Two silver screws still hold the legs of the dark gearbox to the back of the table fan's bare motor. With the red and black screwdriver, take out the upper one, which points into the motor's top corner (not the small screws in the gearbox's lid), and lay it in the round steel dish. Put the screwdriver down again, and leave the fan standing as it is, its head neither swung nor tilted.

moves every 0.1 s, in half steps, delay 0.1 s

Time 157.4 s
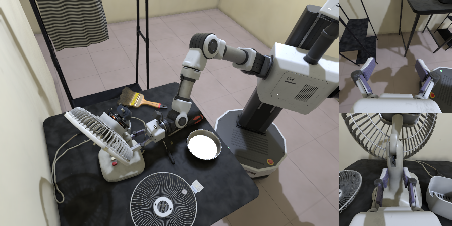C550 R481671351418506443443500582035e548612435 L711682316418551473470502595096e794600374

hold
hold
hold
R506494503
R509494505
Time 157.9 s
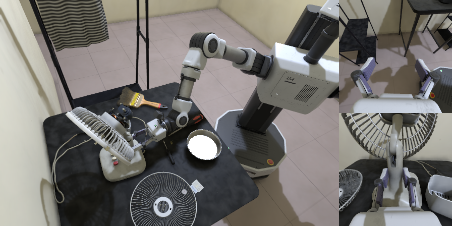C550 R482671352418507443443500582035e548612436 L711682316418551473470502595096e794600374

R513494507
R517494508
R523494512
R525494514
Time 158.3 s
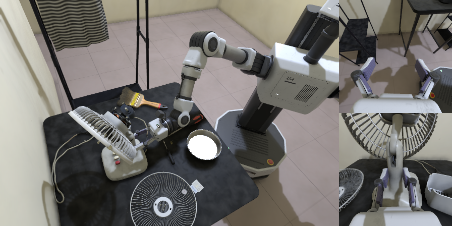C550 R484671353418507443443500582035e548611436 L711682316418551473470502595096e794600374

R526494516
R523494514
R523494514
R523494514
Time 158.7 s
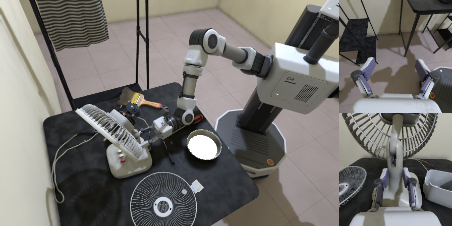C550 R488671355418507443443500582035e548610439 L711682316418551473470502595096e794600374

R523494514
R521494514500498500500
R521494514
R521494514
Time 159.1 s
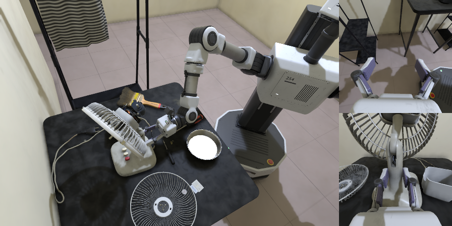C550 R492671358418507442442500582035e547609441 L711682316418551473470502595096e794600374

R521494514
R521494514498500502500
R519494514
R519494514
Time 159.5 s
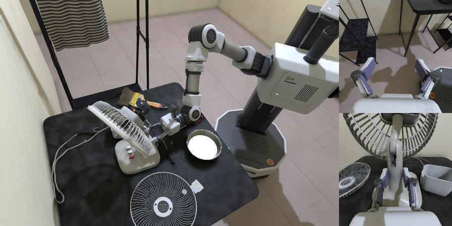C550 R496671360419507442442500582035e547608444 L711682316418551473470502595096e794600374

R517494512
R515494511
R511494507
R509494507
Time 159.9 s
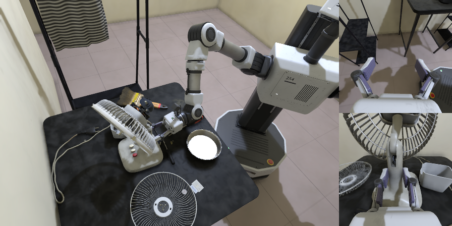C550 R499671362419507442442500581035e546608446 L711682316418551473470502595096e794600374

hold
hold
hold
R502494502500500502520
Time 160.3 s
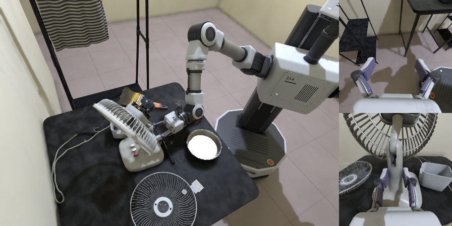C550 R500671363419507442442500582035e546608446 L711682316418551473470502595096e794600374

hold
R502498502500500500500
hold
R502500504
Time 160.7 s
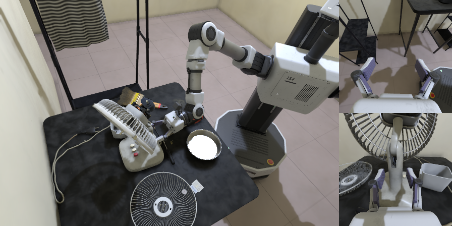C550 R500670363419506442442500581055e546607446 L711682317418551473470502595096e794600374

R511500509
R522498518
R535498527
R546498536
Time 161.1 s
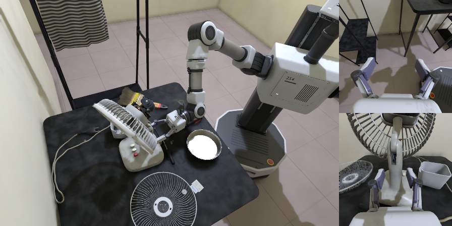C550 R503670365419506442442500581055e546607448 L711682316418551473470502595096e793600374

R558498543
R556498541
R545498534
R528498523
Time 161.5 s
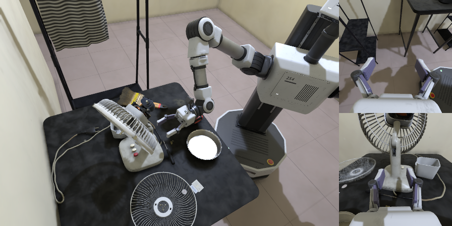C550 R513670372419507442442500581055e545607453 L711682317418551473470502595096e793600374

hold
R504500504
hold
hold
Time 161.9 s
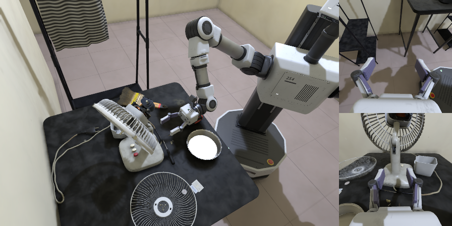C550 R516670374419506442442500581055e544608455 L711682316418551473470502595096e793600373

hold
hold
R498498502
hold
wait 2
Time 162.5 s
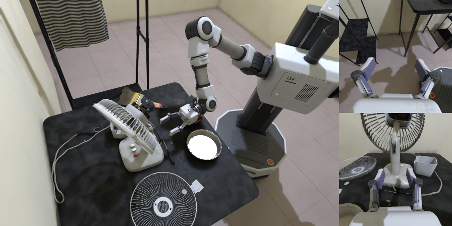C550 R516670374419506442442500582055e544608455 L711682316418551473470502595096e793600373

R500494502 L502496502
R500488502e501490494 L502490502e496492496
R500480502e503480492 L500480502e496480496
R502470502e503470492 L500470502e493470495
R502462502e501462494 L502464502e496464496
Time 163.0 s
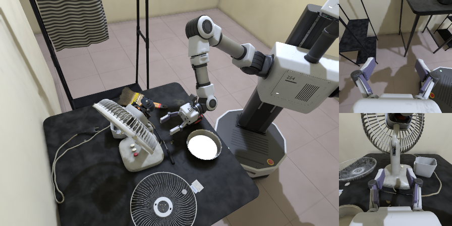C550 R516668374419506442442500582055e544606455 L711680316418551473470502595096e794598374

R500452502e502454496 L502454502e498456498
R500446502e502450500 L502446502e498450500
R500442502e502450502 L500440502e496448504
R500446502e502452500 L500446502e496452500
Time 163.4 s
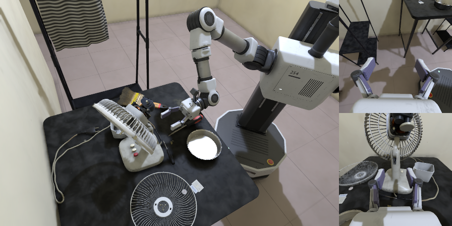C550 R516659374419506442442500581055e544597456 L711672316418551473470502595096e794590374

R500452502e502454496 L502452502e496454498
R500456502e501454492 L502456502e496456496
R502454502e501454492 L502454502e496456496
R502454502e501454492 L500456502e495456494
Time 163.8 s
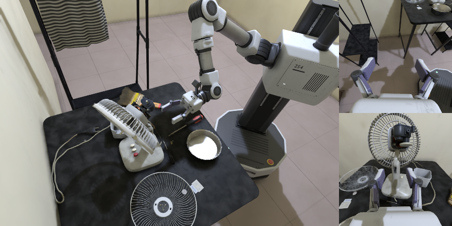C550 R516650374419506442442500581055e544588457 L711662316418551473470502595096e794580375

R500454504e501456494 L502454502e496456496
R500454502e502454496 L502452502e496454496
R500454502e501454494 L502454502e496454496
R500452502e503452494 L500454502e496454496
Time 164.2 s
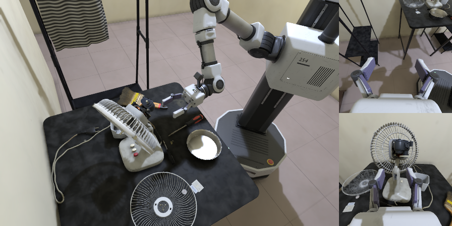C550 R516640374419506442442500581055e544579457 L711652316418551473470502595096e794571375

R500454502e501456494 L500456502e494456497
R500456502e501456494 L502456502e496456496
R502456502e501454492 L502454502e496456496
R502456502e501456492 L502456502e495456494
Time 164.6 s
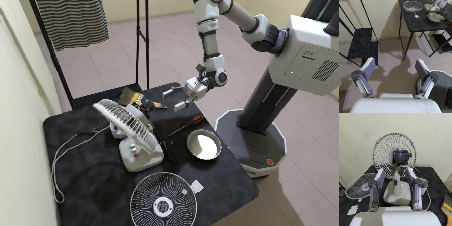C550 R516631374419506442442500581055e544570457 L711644317418551473470502595096e794562375

R502454502e501454494 L502456502e494456497
R500456504e501456494 L502456502e496456496
R500454504e501454494 L502452502e496454496
R500452502e501452494 L500452502e494452497
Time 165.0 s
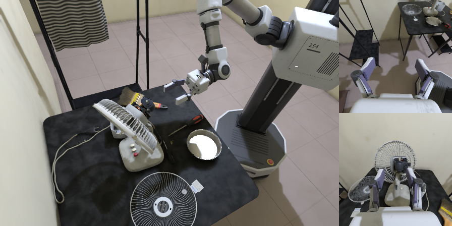C550 R516622374419506442442500581055e544561457 L711635316418551473470502595096e794553375

R500452502e503452494 L500454502e494454497
R500456502e503456492 L502456502e494456497
R500456502e501456492 L502456502e496456496
R502456502e501454492 L502456502e496456496
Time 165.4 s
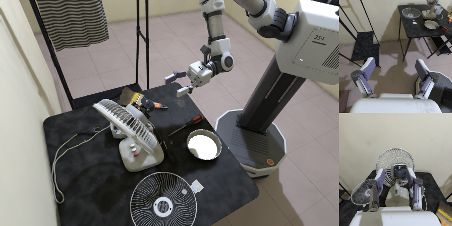C550 R516613374419506442442500582055e544552457 L711626316418551473470502595096e794544375

R502458502e501456490 L500460504e493458493
R500468504e500460484 L502468504e493462489
R500478502e501472486 L502478502e493472491
R500488502e503486490 L502488500e493486495
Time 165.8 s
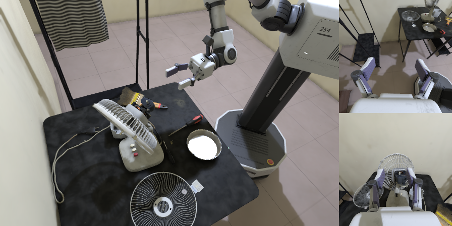C550 R516606374419506442442500581055e544543456 L711618317418551473470502595096e794536374

hold
hold
hold
R496496504504500500461
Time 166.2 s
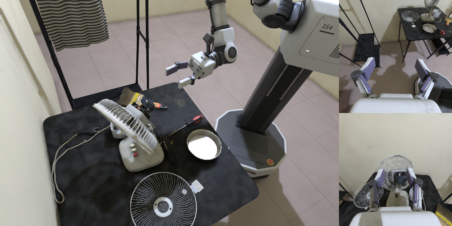C550 R516605374419506442442500582055e544542455 L711617316418551473470502595096e794534374

R490498503510502497500
R478500504520504494500
R467504507529504489500
R457508508534500483500
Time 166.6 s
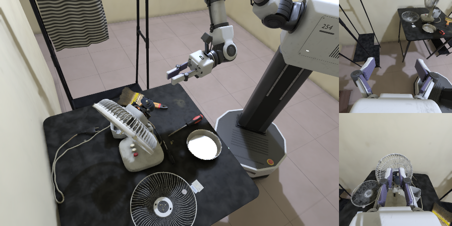C550 R513605374418512444443495582016e544541457 L711617316418551473470502595096e794534374

R451514511536496476500
R447522509531490469500
R448528507523486464500
R450534505510480461500
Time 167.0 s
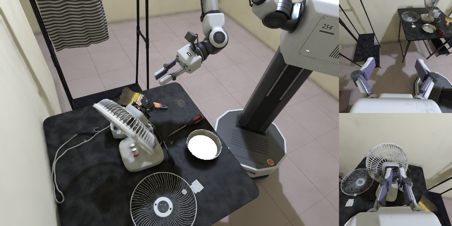C550 R503608375423537448440485578016e541544470 L711617316418551473470502595096e794534374

R454536504498478462500
R462534504489480467500
R468528503483482473500
R478518502484488483500
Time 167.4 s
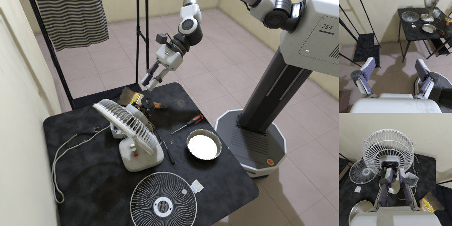C550 R494616376444556439428502569016e536559482 L711617316418551473470502595096e794534374

R486510501489492491500
R496502502
hold
R504496504500500500500
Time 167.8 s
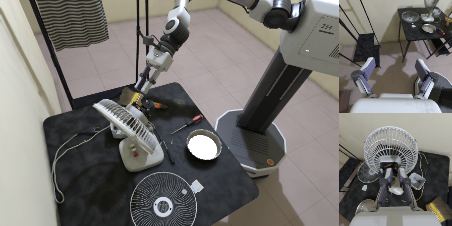C550 R490619375453555431424513563016e534568487 L711617316418551473470502595096e794534374

hold
hold
hold
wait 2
R505496506
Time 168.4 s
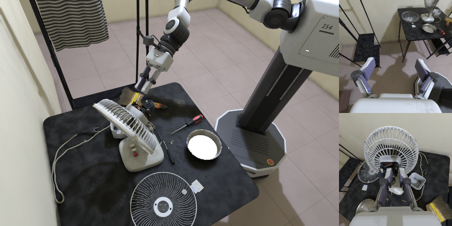C550 R490619375453555431424514563016e534568487 L711617316418551473470502595096e794534374

hold
hold
hold
R498500500500502500500
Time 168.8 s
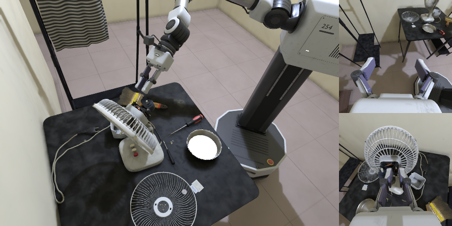C550 R490619376453555431424513563016e534569487 L711617316418551473470502595096e794534374

R495506494
R493512489500504500500
R492514485500506500500
R493512487
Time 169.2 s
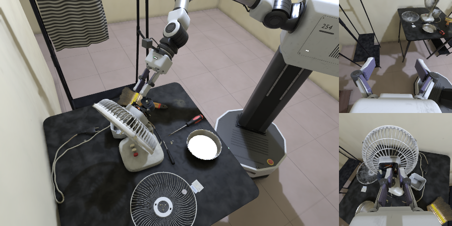C550 R489621374451555432425514565016e535563483 L711617316418551473470502595096e794534374

R495508490
R498502496500502500500 L502498504
hold
hold
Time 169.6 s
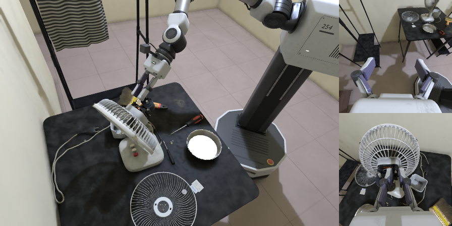C550 R488623371450555433427514566016e536558476 L711617316418551473470502595096e794534374

hold
R502498500
R500500498
R496502496
R495504494500500502500
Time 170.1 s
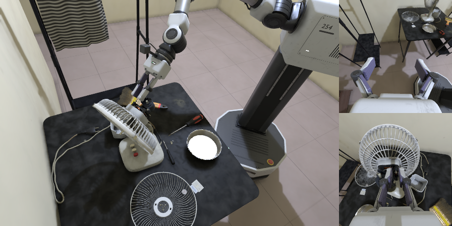C550 R487623371450555434427514567016e536557474 L711617317418551473470502595096e794534374

R495504494
R498502496
R500500498
hold
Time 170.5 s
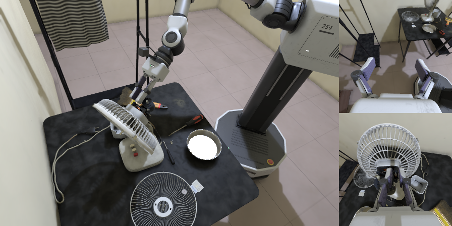C550 R486625369450555434427513567016e536555470 L711617316418551473470502595096e794534374

hold
R502496504500500500484
hold
hold
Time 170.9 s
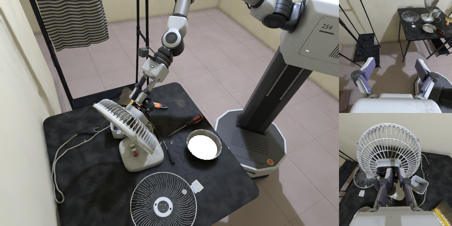C550 R486625369450555434427513567016e536555470 L711617317418551473470502595096e794534374

hold
hold
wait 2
R502496504
R505494506
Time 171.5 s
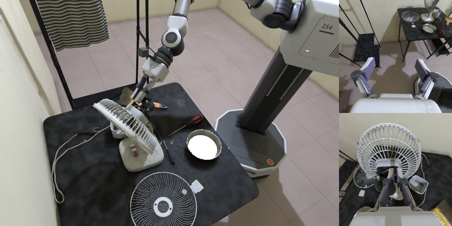C550 R486625369450555434427513567005e536555470 L711617317418551473470502595096e794534374

R505494508
R507494507
R507494509
R507494507
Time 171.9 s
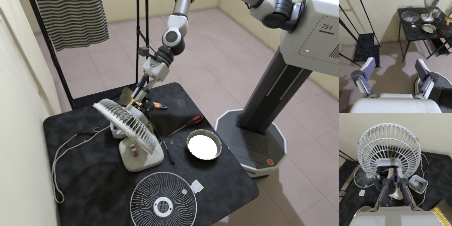C550 R487624370450555434427513567005e536556471 L711617317418551473470502595096e794534374

hold
R502496504
hold
hold
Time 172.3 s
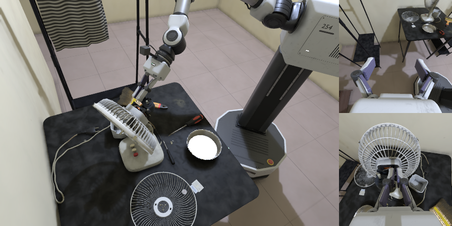C550 R487624370450555434427513567005e536556473 L711617317418551473470502595096e794534374

R500488504498502502500
R503476506496502504500
R508460503494500505500
R520450500493496507500
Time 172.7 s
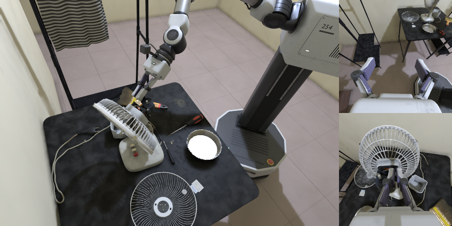C550 R487622371448554434427513567005e536557474 L711617316418551473470502595096e794534374

R545446488494492505500
R570454477496488502500
R588478471498486496500
R594508477497484490500
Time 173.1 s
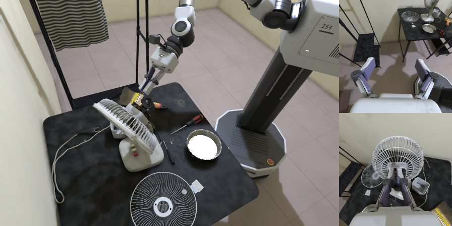C550 R495613368450550429424513563005e537554478 L711616317418551473470502595096e794534374

R597542487500484484500
R592566497504486482500
R589582503510488483500
R587588504517486486500
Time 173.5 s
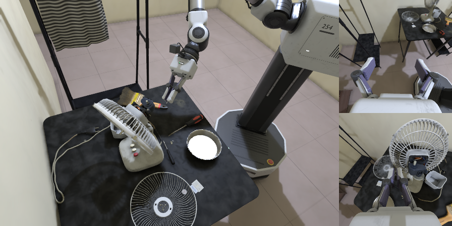C550 R514619364462554425419520556005e538551474 L711617316418551473470502595096e794534374

R585590504523484492500
R583592504528484497500
R579594504530482501500
R575596503530480501500
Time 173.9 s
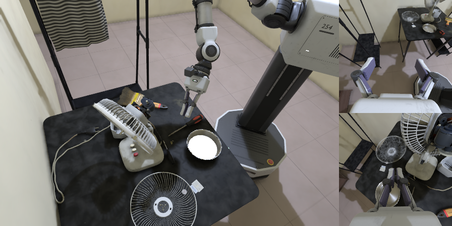C550 R531638365472566431415517550005e541547459 L711617316418551473470502595096e794534374

R573596503530480501500
R571596505530480503500
R569596505528480503500
R563594506524482502500
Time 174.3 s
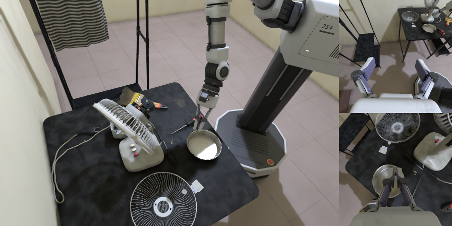C550 R545658365480579443409506541005e549545433 L711617316418551473470502595096e794534374

R547586506516486500500
R531576505510492501500
R515564505504496500500
R504552504
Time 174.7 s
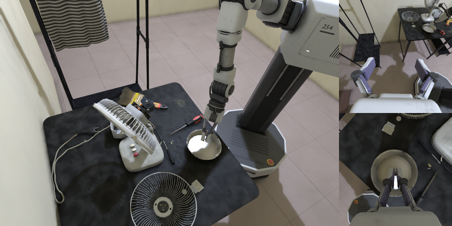C550 R555676365484586452405500532005e559554413 L711617316418551473470502595096e794534374

R500540502
R498528502500500500500
R500516502
R500508502
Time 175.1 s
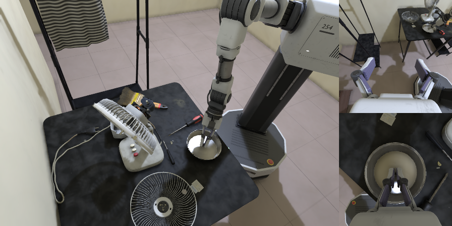C550 R556686366484587452405500531005e560561407 L711617316418551473470502595096e794534374

hold
R498500502
hold
hold
hold
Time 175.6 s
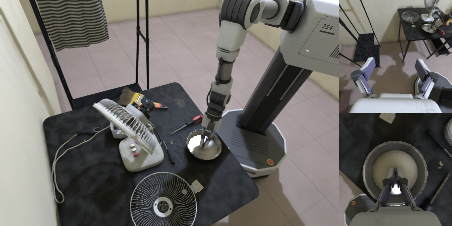C550 R556687366484587453405500531005e560563407 L711617316418551473470502595096e794534374

R500500502500500500515
hold
hold
hold
R500492504
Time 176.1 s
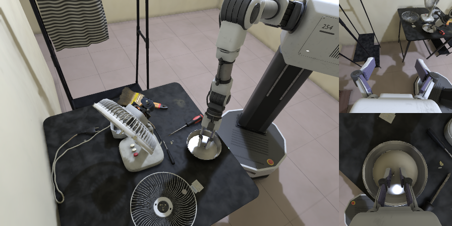C550 R556687366484587453405500531021e560563407 L711617316418551473470502595096e794534374

R501480508
R504458516500500500517
R508436523
R508428523
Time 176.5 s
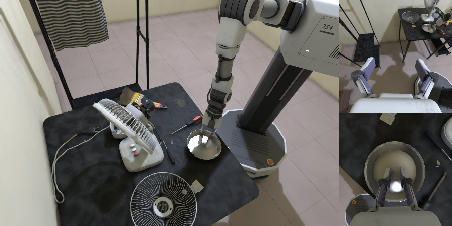C550 R556683367484587453405500531021e559559410 L711617316418551473470502595096e794534374

R508436521
R506458516
hold
hold
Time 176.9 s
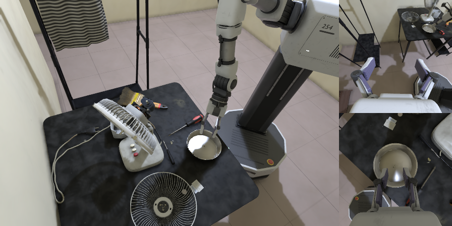C550 R558671371484587453405500531038e556549419 L711617317418551473470502595096e794534374

hold
hold
hold
R496498502
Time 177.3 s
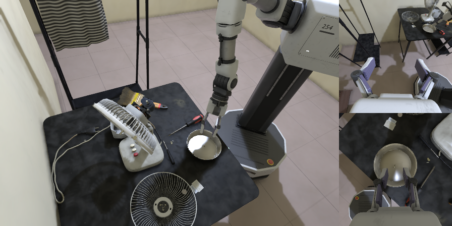C550 R558671371484587453405500531038e556549420 L711617316418551473470502595096e794534374

hold
hold
hold
R492498505498504498500
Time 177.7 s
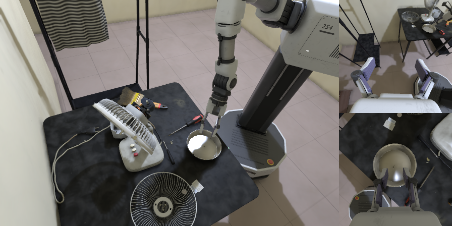C550 R557671371484587453405500531038e555549420 L711617316418551473470502595096e794534374

R481496510496512496500
R462494518491524493500
R446492525487532489500
R431492535483542488500
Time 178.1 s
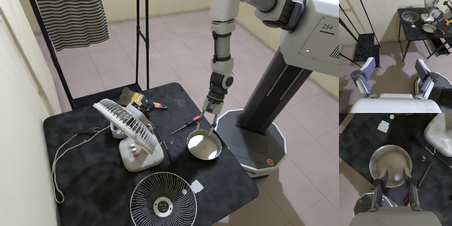C550 R552670373482585451409505542038e552550425 L711617316418551473470502595096e794534374

R419492540481548486500
R411492541479552486500
R409494539479552488500
R405494539481552492500
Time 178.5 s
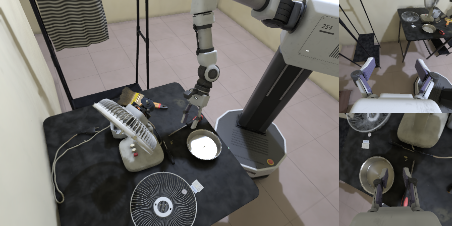C550 R536669380474580447429521567038e539557446 L711617317418551473470502595096e794534374

R397494538484550498500
R393496536490546503500
R389496535495542511500
R384496531504536518500
